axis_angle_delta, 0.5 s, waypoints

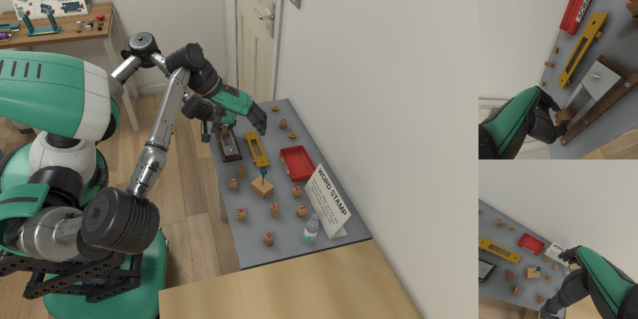R 568 -21 276, 0 0 -100, 100 0 0, 96, tips 15 -12 123, 21 106 124, 4 106 125, -13 107 122, -28 104 102. L 543 267 36, -5 49 -87, -99 -14 -2, 11, tips 14 -28 124, 15 -63 126, 7 -45 63, -10 -43 56, -22 -42 50. Camera 520 -605 765, 6 69 -72, 99 -10 -1

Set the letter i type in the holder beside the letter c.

right position: 0.0 0.0 0.0
left position: 0.0 0.0 0.5; gripper: 1.9; thumb: 0.1 0.4 0.0; index: 0.0 -0.8 -0.1; middle: -0.1 0.2 1.0; ring: 0.0 0.1 0.6; little: 0.0 0.2 0.5
